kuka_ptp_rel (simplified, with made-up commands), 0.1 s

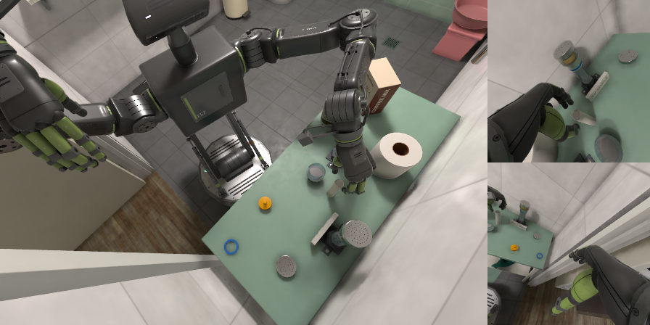R joints 165 50 -92 91 -64 115 -133, 277 -257 450, 0 0 -100, 100 0 0, 96, tips 15 -12 123, 21 106 124, 4 106 125, -13 107 122, -28 104 102. L joints 111 45 -95 99 78 -72 51, 549 174 141, 0 0 -100, -99 12 0, 41, tips 15 -19 125, 24 -74 126, 7 -75 125, -10 -40 66, -22 -39 60. Torso joints 304. Camera 615 -92 743, -40 10 -91, 52 84 -14

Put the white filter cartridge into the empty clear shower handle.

L: PTP_REL {A1 -0.47, A2 0.24, A3 -0.16, A4 0.66, A5 -0.58, A6 0.30, A7 0.55}
L: GRIP(41.0)
